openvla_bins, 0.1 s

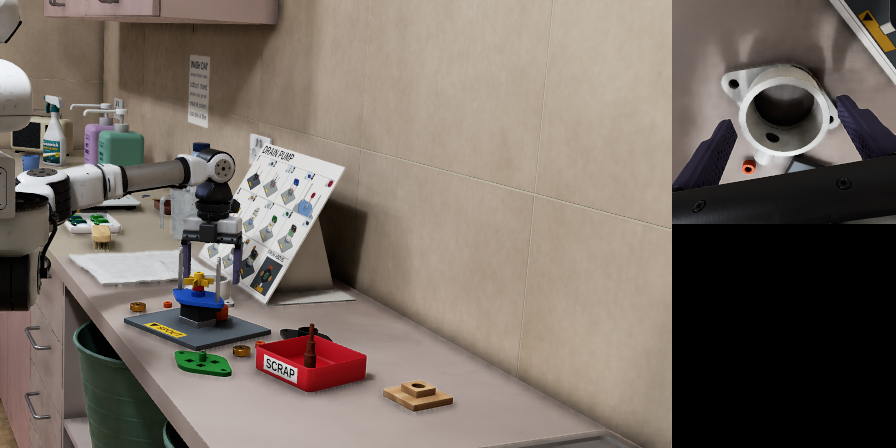R -252 105 1994, -5 98 18, 99 8 -13, 91. Base. Camera 1434, 6 -98 -18

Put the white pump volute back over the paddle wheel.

128 131 129 128 128 128 119 128 128 128
